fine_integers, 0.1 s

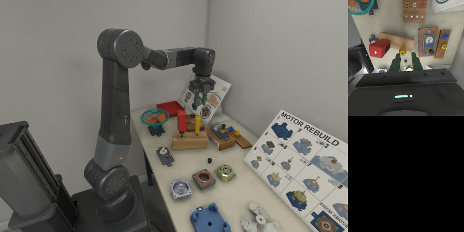R 534 185 258, -1 5 -100, 100 3 -1, 30. Base. Camera 146 -472 649, 30 80 -52, 93 -37 -2
53437,18511,25776,-21670,-22223,-434,2980,0,0,0

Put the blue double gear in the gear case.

58041,18659,23626,-21626,-22173,-616,2980,5,2,-2
